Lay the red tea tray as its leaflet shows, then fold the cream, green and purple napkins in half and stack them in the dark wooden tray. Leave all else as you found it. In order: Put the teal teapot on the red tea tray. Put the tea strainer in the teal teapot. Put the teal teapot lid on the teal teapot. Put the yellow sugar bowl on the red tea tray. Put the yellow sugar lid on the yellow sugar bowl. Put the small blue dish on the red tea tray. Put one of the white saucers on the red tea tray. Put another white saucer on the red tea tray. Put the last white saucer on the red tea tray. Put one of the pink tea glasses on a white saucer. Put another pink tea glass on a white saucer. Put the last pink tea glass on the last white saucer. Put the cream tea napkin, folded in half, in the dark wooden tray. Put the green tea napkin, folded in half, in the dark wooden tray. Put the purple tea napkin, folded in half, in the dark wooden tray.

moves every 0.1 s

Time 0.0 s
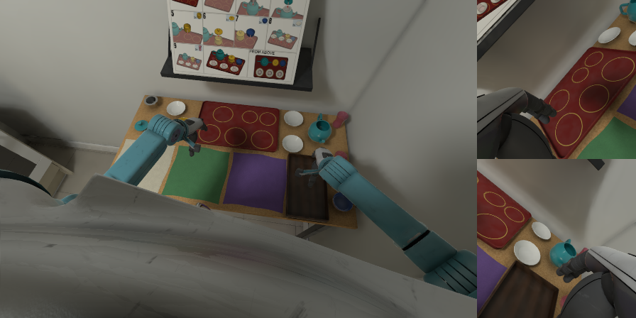C562 R567663328500600500531500595096t515488623i521606624m504606625e594595242 L464660356500600500469500405096t515512623i521394624m504394625e423603270 E518562

hold
E498490
E495464
E490434
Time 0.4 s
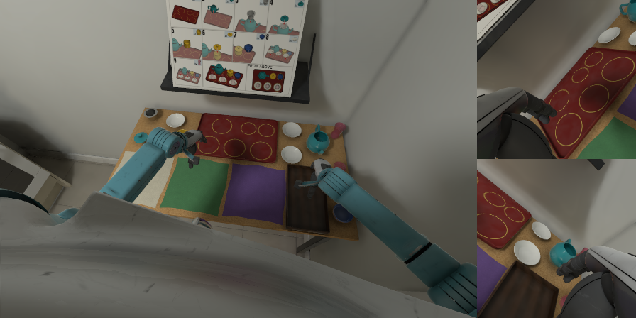C557 R566665327500600500530500595096t515488623i521606624m504606625e594596242 L463662354500600500470500405096t515512623i521394624m504394625e422605268 E517557

E487413
E487412
E490432
hold
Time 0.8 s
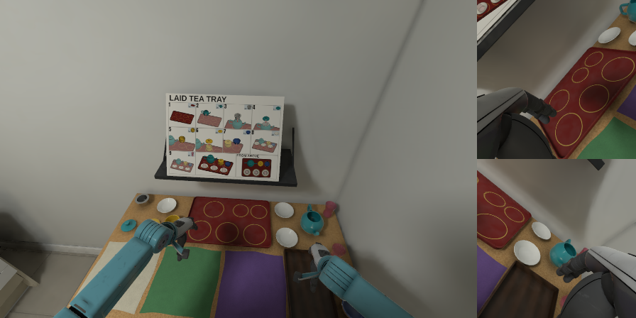C537 R561672325500600500525500597096t515488623i521606624m504606625e593604242 L457669347500600500475500403096t515512623i521394624m504394625e420612259 E514537

hold
hold
hold
hold
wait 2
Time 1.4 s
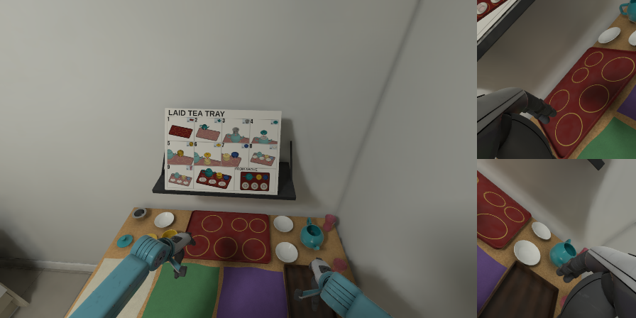C535 R561673325500600500525500597096t515488623i521606624m504606625e593604242 L456670347500600500475500403096t515512623i521394624m504394625e420613258 E514535

B500504505
B500517519
B499532537
B498543548
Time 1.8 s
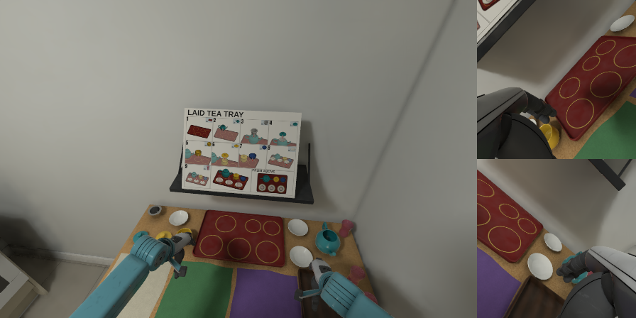C535 R560673325499600500525500597096t515488623i521606624m504606625e594604240 L455670347500600500475500403096t515512623i521394624m504394625e422613259 E514535

B498544549
B499536541
B499520524
hold
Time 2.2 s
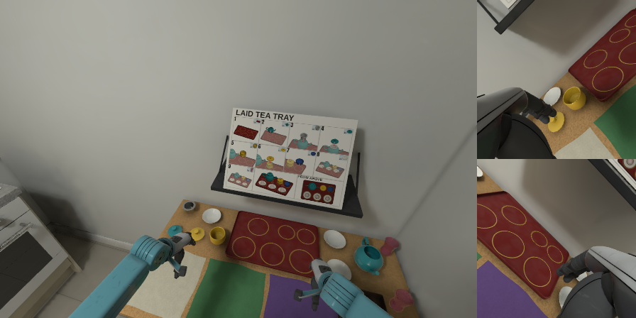C535 R561673325501600500525500597096t515488623i521606624m504606625e595604242 L457670347501600500475500403096t515512623i521394624m504394625e422613257 E514535

hold
hold
hold
hold
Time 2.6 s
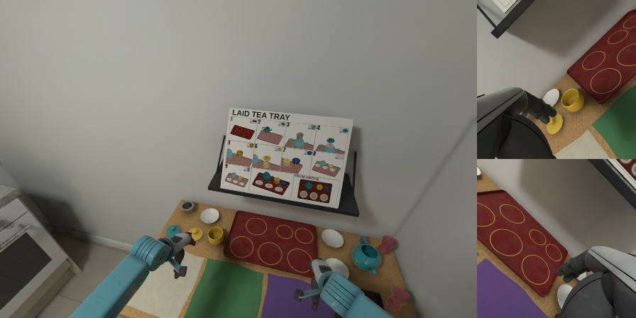C535 R561673325500600500525500597096t515488623i521606624m504606625e593604242 L456670347500600500475500403096t515512623i521394624m504394625e421613258 E514535

hold
hold
hold
hold
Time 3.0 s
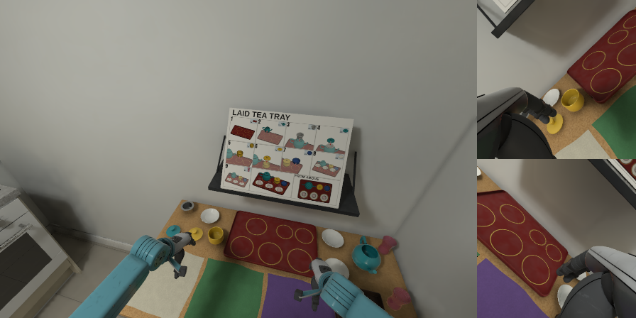C535 R560673325500600500525500597096t515488623i521606624m504606625e593604242 L456670347500600500475500403096t515512623i521394624m504394625e420613258 E514535

hold
E493509
E476530
E456554
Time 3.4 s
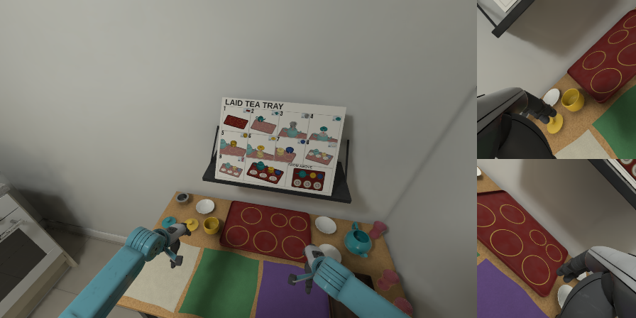C539 R555671329500600500519500598096t515488623i521606624m504606625e592603248 L449668345500600500481500402096t515512623i521394624m504394625e419611254 E511539

E446565
E455555
hold
hold
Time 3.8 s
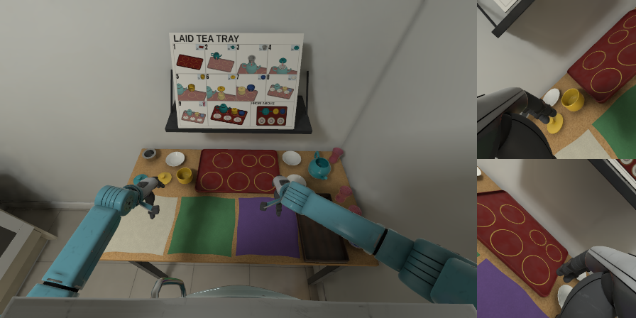C552 R536667340500600500501500600096t515488623i521606624m504606625e587598267 L429664336500600500499500400096t515512623i521394624m504394625e415607242 E500552

hold
hold
hold
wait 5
R500499500e502504500 L500499500e499505500
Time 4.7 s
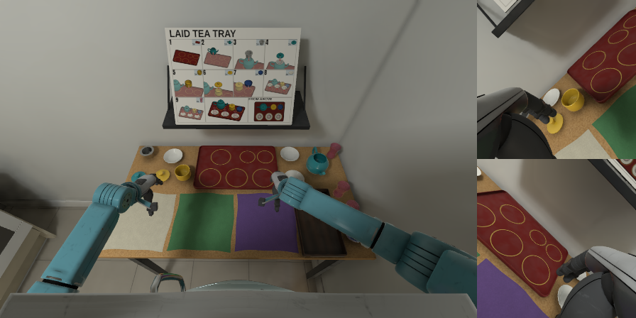C552 R535666341500600500500500600096t515488623i521606624m504606625e587598267 L428663336500600500499500400096t515512623i521394624m504394625e415606241 E500552

Re503506501 Le498507499
Re504507501 Le498508499
Re504507501 Le498508500
Re504508501 Le497509500
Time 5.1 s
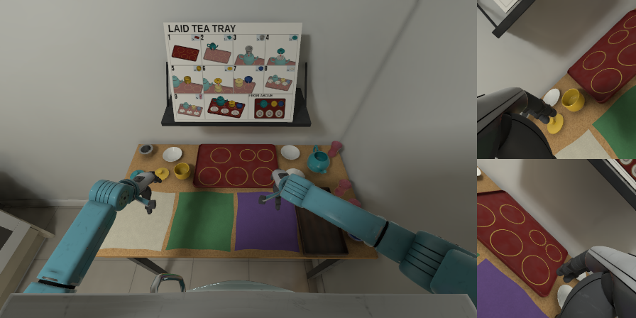C552 R535662340500600500500500600096t515488623i521606624m504606625e588597268 L428659336500600500499500400096t515512623i521394624m504394625e414606241 E500552

Re504509502 Le497510500
Re504510502 Le497511500
Re504511502 Le497513500
Re505512502 Le497514501
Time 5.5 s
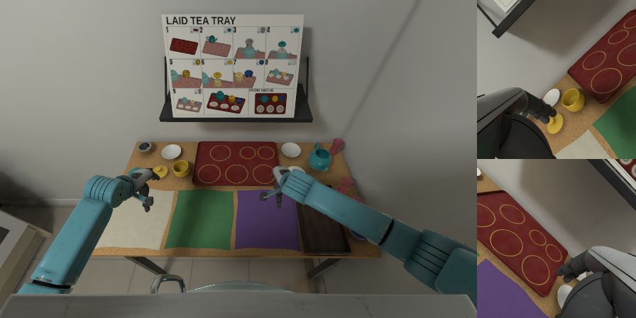C552 R535657340500600500501500600096t515488623i521606624m504606625e590596268 L428654336500600500499500400096t515512623i521394624m504394625e413606240 E500552

Re505513503 Le496515501
Re505513503 Le496515502
Re505514504 Le496516502
Re505515504 Le496517503
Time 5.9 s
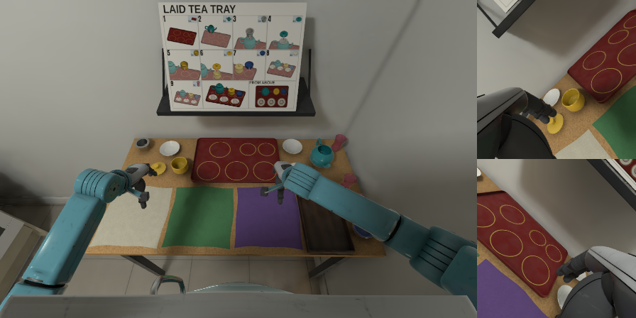C552 R535649339500600500500500600096t515488623i521606624m504606625e592593269 L428646335500600500499500400096t515512623i521394624m504394625e411604240 E500552

Re504516504 Le496518504
Re504516505 Le496518504
Re504516505 L500499500e496518505
Re504516505 Le496518506
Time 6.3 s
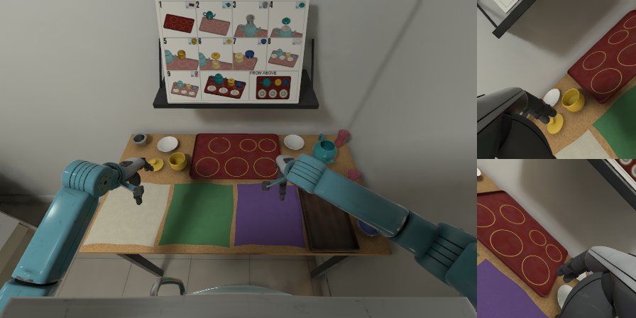C552 R535641339500600500501500600096t515488623i521606624m504606625e594593270 L428638334500600500499500400096t515512623i521394624m504394625e410604241 E500552

R500499500e503516506 Le496518506
Re503516506 Le496518507
Re502516507 Le496518508
Re502516507 Le496518508
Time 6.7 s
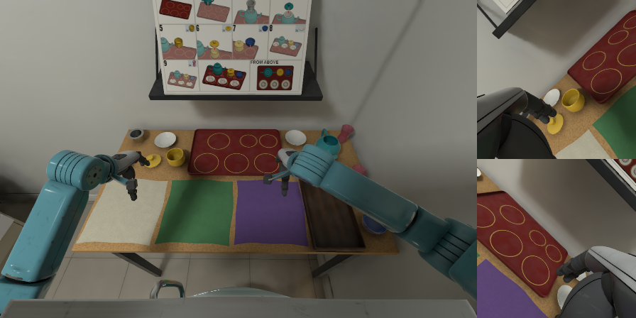C552 R535631337500600500500500600096t515488623i521606624m504606625e595590271 L428628333500600500499500400096t515512623i521394624m504394625e408602242 E500552

Re502516507 Le496518509
Re501517508 Le496518510
Re501517508 Le496518510
Re501516509 Le496518511
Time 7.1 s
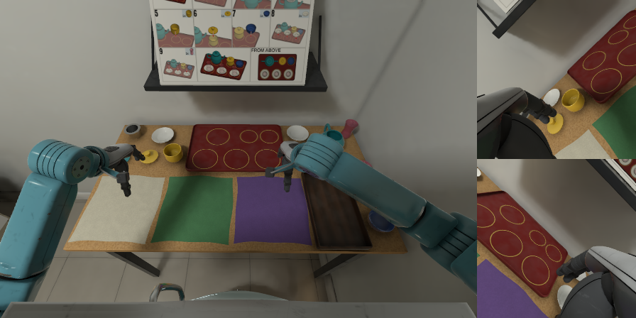C552 R535622336500600500500500600096t515488623i521606624m504606625e596588272 L428619331500600500499500400096t515512623i521394624m504394625e406601245 E500552

Re500516509 Le496518512
Re500517510 Le497518512
Re499517510 Le497517513
Re499516510 Le497517513
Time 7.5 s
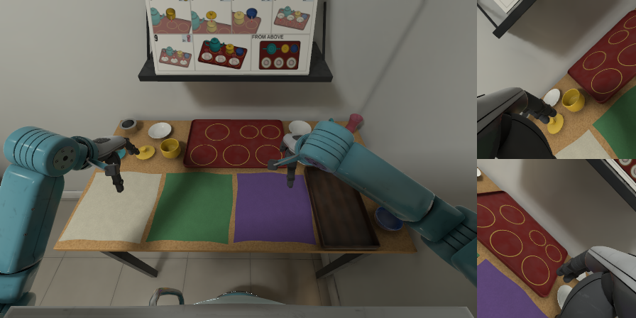C552 R535612333500600500500500600096t515488623i521606624m504606625e596586274 L428609329500600500499500400096t515512623i521394624m504394625e405599248 E500552

Re499515511 Le497516514
Re498515511 Le497516515
Re498516511 Le497516515
Re497516512 Le497515516
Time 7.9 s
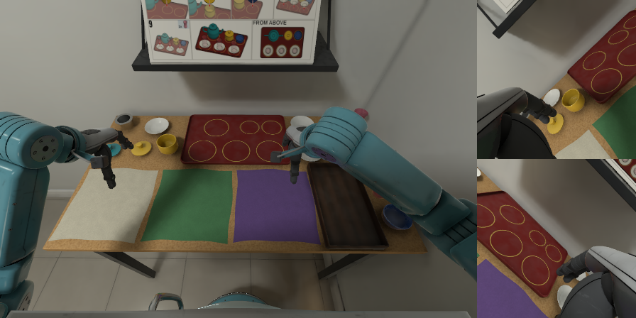C552 R535603331500600500500500600096t515488623i521606624m504606625e596584276 L428600327500600500500500400096t515512623i521394624m504394625e404597251 E500552

Re497515513 Le497515517
Re497515513 Le498515517
Re496515513 Le498514518
R500501500e496514514 L500501501e498514518
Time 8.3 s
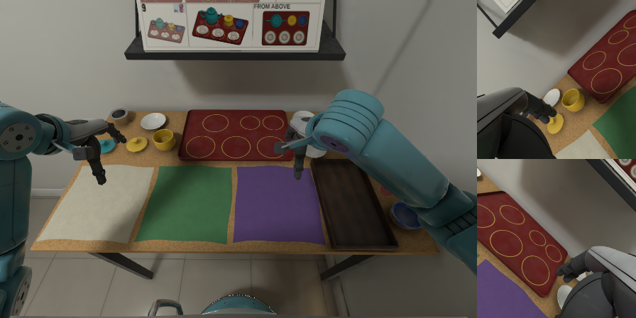C552 R535594328500600500500500600096t515488623i521606624m504606625e594581279 L428591324500600500499500400096t515512623i521394624m504394625e402595256 E500552

Re496513513 Le498512517
Re496510511 Le499510515
Re497509509 Le497507512
Re497507508 Le494504509
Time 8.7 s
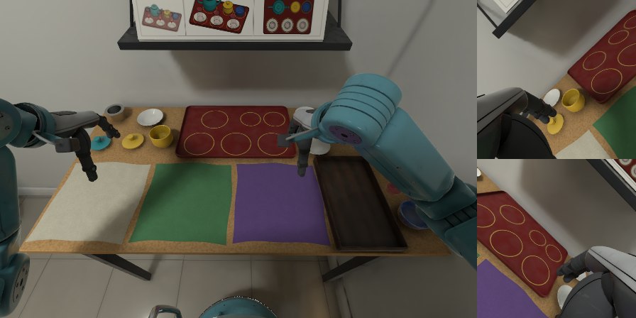C552 R535588326500600500500500600096t515488623i521606624m504606625e593580282 L428585322500600500500500400096t515512623i521394624m504394625e402592260 E500552

R500501500e499505508 Le490501507
Re501502508 L500501500e488499505
Re503499508 Le489498504
hold
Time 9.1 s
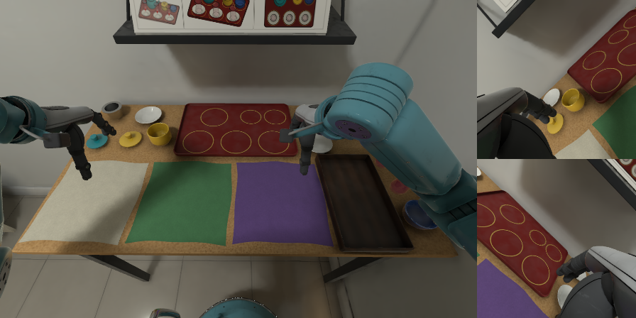C552 R535584324500600500501500600096t515488623i521606624m504606625e593577284 L428581320500600500499500400096t515512623i521394624m504394625e397588261 E500552

Re504497505 Le494499502
R499501500 L500501500
hold
L500500500
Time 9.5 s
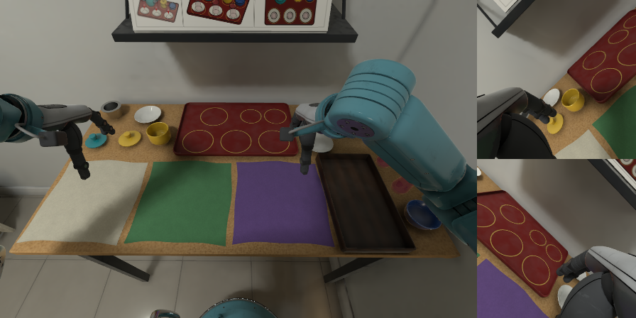C552 R535583324500600500500500600096t515488623i521606624m504606625e594575285 L428580320500600500499500400096t515512623i521394624m504394625e396587261 E500552

hold
hold
hold
B504500500
B516500500
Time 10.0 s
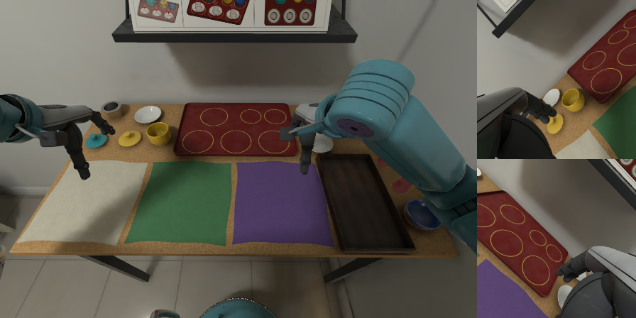C552 R535583324500600500500500600096t515488623i521606624m504606625e594575285 L428580320500600500499500400096t515512623i521394624m504394625e396587262 E500552

B532500500
B545500499
B550500499
B548500500
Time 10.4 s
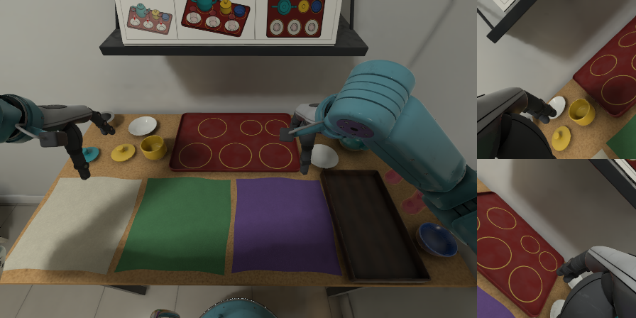C552 R535584324500600500500500600096t515488623i521606624m504606625e594575284 L428581320500600500499500400096t515512623i521394624m504394625e396587261 E500552

B539500500
B525500499
B509500500
hold
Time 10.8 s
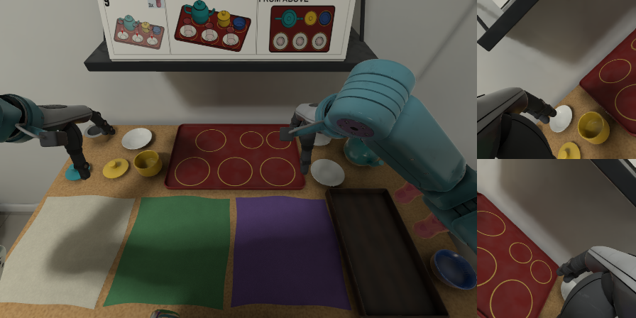C552 R535584324500600500500500600096t515488623i521606624m504606625e594575284 L428581319500600500499500400096t515512623i521394624m504394625e396587261 E500552

hold
hold
hold
hold
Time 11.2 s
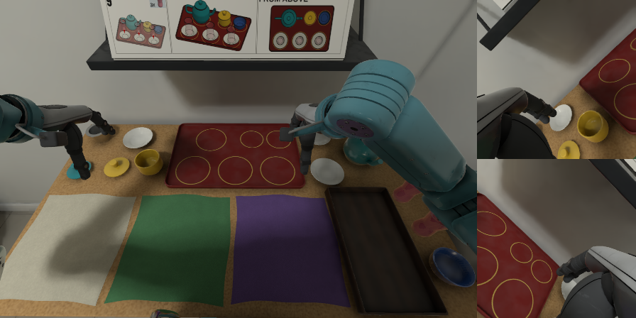C552 R535584324500600500500500600096t515488623i521606624m504606625e594575284 L428581320500600500499500400096t515512623i521394624m504394625e396587261 E500552

hold
hold
hold
Rt500499499i500502499
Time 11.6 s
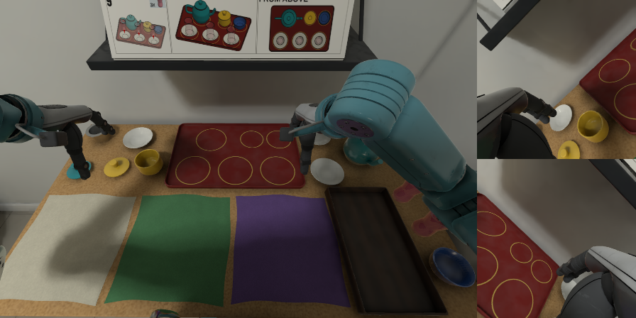C552 R535584324500600500500500600096t515488623i521606624m504606625e594575284 L428581320500600500499500400096t515512623i521394624m504394625e396587261 E500552

Rt500492497i500509496m500505498
Rt498485492i500519489m500514492
Rt499480488i500522485m500516489
Rt500483487i500517487m500515488
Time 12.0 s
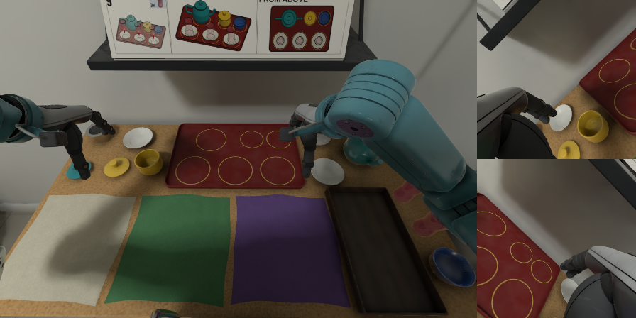C552 R535584324500600500500500600096t514474616i521621617m504618618e594575284 L428581320500600500499500400096t515512623i521394624m504394625e396587261 E500552

Rt500491491i500510490m500512490
Rt501496495i500504495
hold
Rt501499499
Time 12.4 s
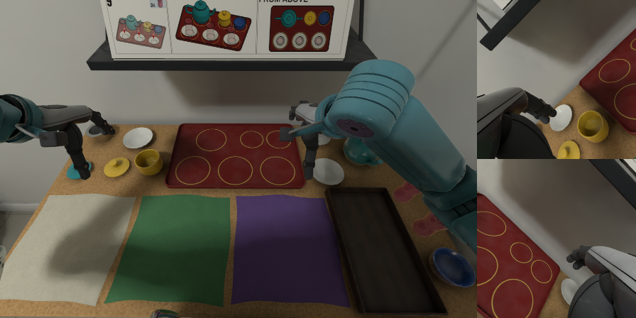C552 R535584324500600500500500600096t515464607i521630607m504630609e594575285 L428581320500600500499500400096t515512623i521394624m504394625e396587261 E500552

R505501502501502500500e506497499
R513503505501505499500i500499500e514492497
R520504509502509499500e521486495
R525506511503511499500t500501500m500499500e525482494
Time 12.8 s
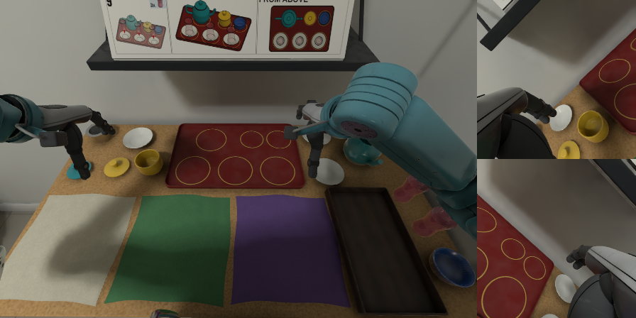C552 R540585326501600502508498600096t515464607i521629607m504630609e599572283 L428581320500600500499500400096t515512623i521394624m504394625e396587261 E500552

R530507512503513499500t500501501i500500501m500499501e524486492
R533508514503514499500t499500500i500501500e519493489
R535507516504515498500t500501500i500500501
R536508515504516498500t500504503i500496502m500498501
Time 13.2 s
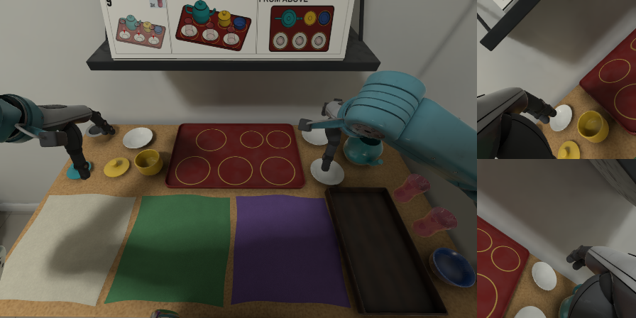C552 R552587332503600506525494597096t515464607i521629608m504629609e608568279 L428581320500600500499500400096t515512623i521394624m504394625e396587261 E500552

R537509515504516498500t500501501i500498501m500499500
R537508516504516498500t500503503i500497502m500498501
R536508516505516498500t500499499i500501499m500501500
R536508516505515498500t500503502i500498501m500499501
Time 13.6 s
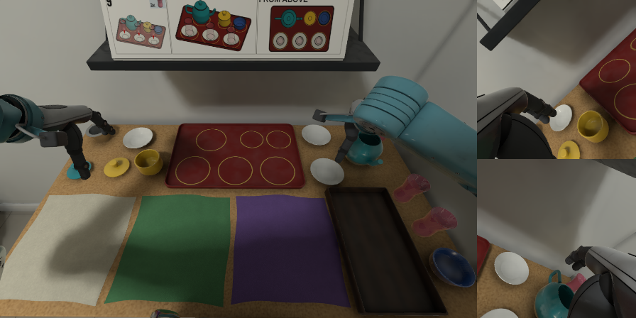C552 R570591339508599511550486586096t515467609i521626610m504628610e612568274 L428581320500600500499500400096t515512623i521394624m504394625e396587261 E500552

R535508516504515498500t500499500i500501499m500501500
R533508515503515498500t500503502i500499501m500499500e505498497
R530509514503512498500t500507504i500495503m500497501
R527510513503509499500t500499500i500500501m500499501
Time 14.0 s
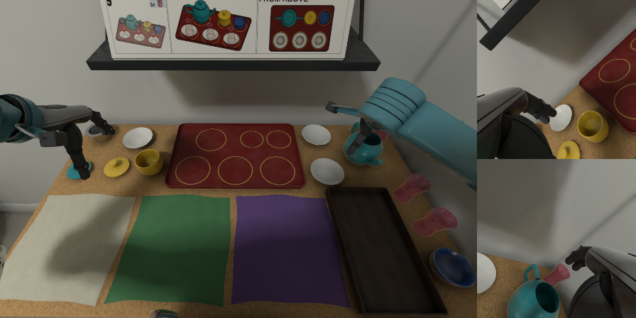C552 R585595346514598513566481572096t516470611i521625610m504627610e614568273 L428581320500600500499500400096t515512623i521394624m504394625e396587261 E500552

R523513512502506499500t500500501i500501499
R519514511t500496497i500503499
R515514509
R512512507
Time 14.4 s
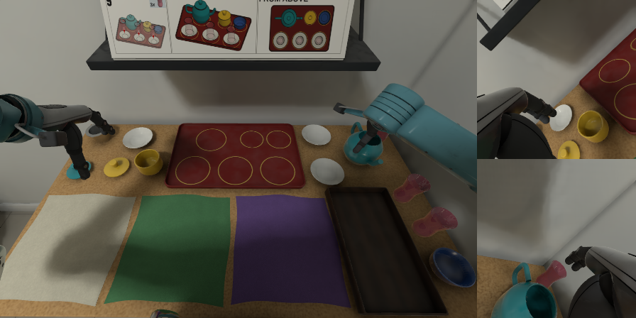C552 R593601351515598514570479569096t516468610i521626610m504627611e615569271 L428580320500600500499500400096t515512623i521394624m504394625e396587262 E500552

R508508505
hold
hold
R500500500
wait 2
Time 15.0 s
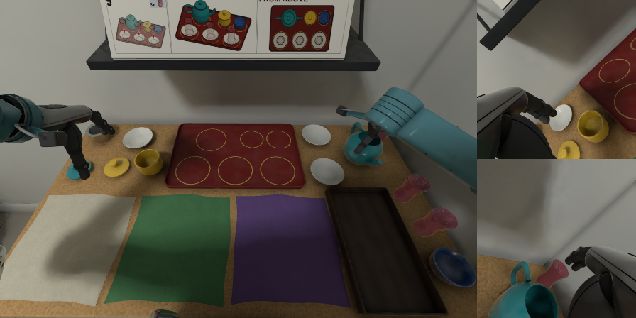C552 R595603352515598514570479569096t516467609i521626610m504627611e616569270 L428580320500600500499500400096t515512623i521394624m504394625e396587262 E500552

Re496507498
Re492516496
Re489520496
Re487521496
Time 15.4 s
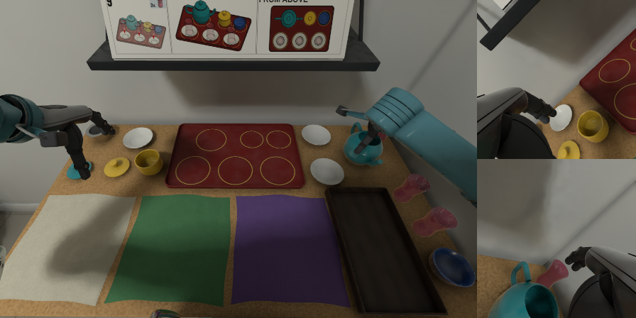C552 R595603352515598514570479569096t516467609i521626610m504627611e613574269 L428581320500600500499500400096t515512623i521394624m504394625e396587262 E500552

Re487518497
hold
hold
R500501500t500499500i500499501
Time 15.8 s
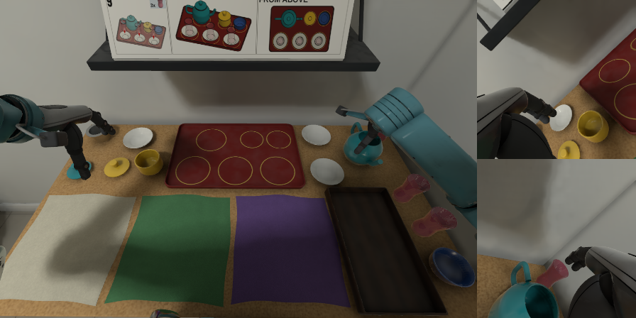C552 R595603352515598514570479569096t516467609i521626610m504627611e609579268 L428581320500600500499500400096t515512623i521394624m504394625e396587261 E500552

R500504501i500498501
R501509501t500503502i500495503m500498501
R502512502t500502502i500498501m500499500
R503514503t500506504i500496503m500498501
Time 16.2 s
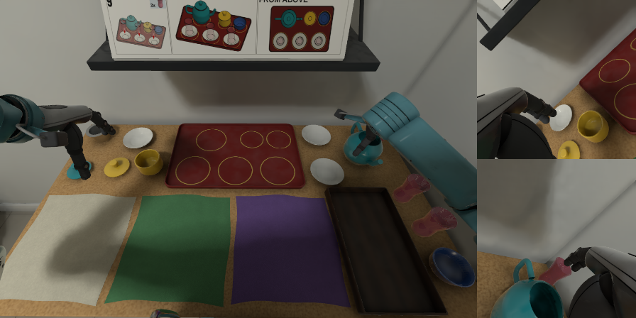C552 R596606353515598514570479569096t516469611i521623612m504626612e609580268 L428581320500600500499500400096t515512623i521394624m504394625e396587261 E500552

R502516503t500500501i500499501m500499502
R502517503t500501501m500500501
R502516503501500501500t500510506i500493504m500496502
R502514502t499503502i500498502m500495504
